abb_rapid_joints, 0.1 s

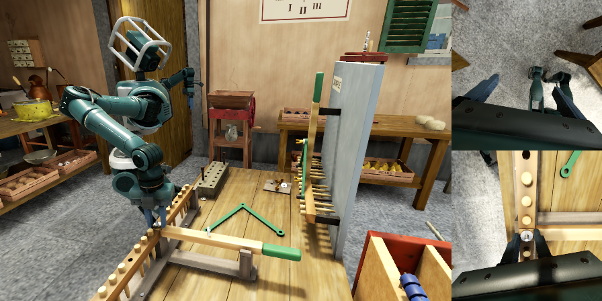R joints 67 134 -96 94 -75 67 65, 53 -672 125, 0 0 -100, 95 -31 0, 29. L joints 92 74 -65 133 110 -109 63, 298 280 278, 0 0 -100, 0 -100 0, 110. Torso joints 336. Base. Camera 93 -1266 571, 26 89 -37, 96 -28 -1
T_ROB_R: MoveAbsJ [67.1,133.7,-96.0,94.3,-75.0,66.7,64.6], vmax, fine, tool0;
T_ROB_R: g_MoveTo 28.7;
T_ROB_L: MoveAbsJ [92.4,73.9,-65.5,133.3,109.8,-108.8,62.9], vmax, fine, tool0;
T_ROB_L: g_MoveTo 110.0;
Set_torso [336.2];
Set_base [0.0,0.0,0.0];

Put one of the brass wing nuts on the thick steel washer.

T_ROB_R: MoveAbsJ [65.7,134.9,-92.7,94.7,-73.9,69.1,64.4], vmax, fine, tool0;
T_ROB_L: MoveAbsJ [92.4,74.0,-65.5,133.3,109.8,-108.7,62.9], vmax, fine, tool0;
